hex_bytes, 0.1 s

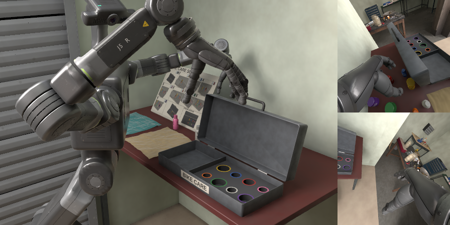R 93 249 776, 0 100 0, 100 0 2, 96, tips 15 -12 123, 21 106 124, 4 106 125, -13 107 122, -28 104 102. L 245 491 1594, -26 94 -22, -64 0 77, 68, tips 15 -5 124, 24 -88 126, 6 -89 125, -10 -40 66, -21 -39 60. Base. Camera 736, -1 34 94, 100 2 0

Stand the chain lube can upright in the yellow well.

8008008008008008000008008008008008008008008008008008008008008008007DB7F08B97FE8008184B8800800800800800800800800800800800800800800800800800800
